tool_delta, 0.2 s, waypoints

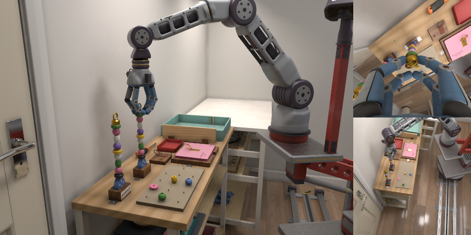R -124 211 973, 0 100 0, 76 0 65, 18, tips 19 -17 146, 18 17 146, -18 7 143, -18 -7 143. Base. Camera 1243, 0 24 97, 100 1 0

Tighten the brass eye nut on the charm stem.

R501498500500500518486t500508497i500489496m500498499r500502499 B500500500
